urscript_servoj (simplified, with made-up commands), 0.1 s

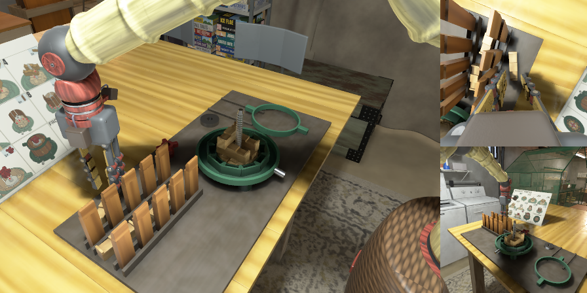R joints -28 35 19 65 0 61 -91, 668 339 83, 0 -1 -100, 87 49 0, 36. Torso joints 276. Camera 196 548 558, 49 -60 -63, -76 -64 2
servoj([-0.4883, 0.6077, 0.3255, 1.1350, -0.0046, 1.0699, -1.5881])
rq_move(186)
set_torso([0.276])

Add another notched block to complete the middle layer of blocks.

servoj([-0.4885, 0.6247, 0.3460, 1.1420, -0.0047, 1.0240, -1.5874])
